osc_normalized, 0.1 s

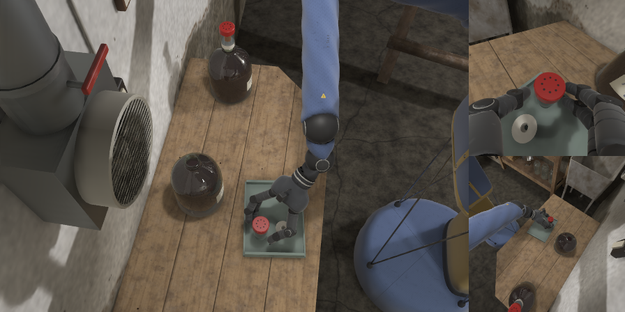R 672 282 865, 47 55 -70, 79 -61 5, 60, tips 0 -42 176, 15 41 178, -15 40 178. Base. Camera 613 745 2057, 14 -49 -86, -98 -20 -4

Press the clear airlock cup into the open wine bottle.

[0.000, 0.000, 0.000, 0.000, 0.000, 0.000, 0.33, 0.000, 0.006, 0.000, 0.000, -0.006, 0.000, 0.000, -0.006, 0.000, 0.000, 0.000, 0.000]
